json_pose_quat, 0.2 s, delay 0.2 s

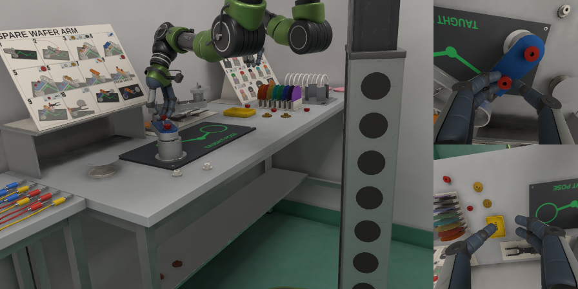R 258 -462 229, 0 0 -100, 37 93 0, 32, tips 0 -25 145, 12 24 147, -12 24 147. L 478 -38 126, 0 0 -100, 31 95 0, 16, tips 0 17 144, 12 -16 146, -12 -16 146. Base. Camera -12 1098 403, 26 -92 -30, -97 -25 -6
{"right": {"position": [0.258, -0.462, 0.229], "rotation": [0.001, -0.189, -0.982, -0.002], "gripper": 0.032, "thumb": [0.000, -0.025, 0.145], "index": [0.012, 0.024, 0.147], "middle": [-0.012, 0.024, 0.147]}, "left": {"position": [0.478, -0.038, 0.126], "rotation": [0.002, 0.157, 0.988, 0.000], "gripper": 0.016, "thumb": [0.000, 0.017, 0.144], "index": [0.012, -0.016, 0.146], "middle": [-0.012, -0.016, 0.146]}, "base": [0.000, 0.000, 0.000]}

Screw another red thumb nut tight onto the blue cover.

{"right": {"rotation": [0.001, -0.190, -0.982, -0.001], "gripper": 0.031, "thumb": [0.000, -0.024, 0.145], "index": [0.012, 0.024, 0.146]}, "left": {"position": [0.478, -0.038, 0.117], "rotation": [0.001, 0.211, 0.978, 0.000], "gripper": 0.001, "thumb": [0.000, 0.008, 0.141], "index": [0.012, -0.009, 0.144], "middle": [-0.012, -0.008, 0.144]}}
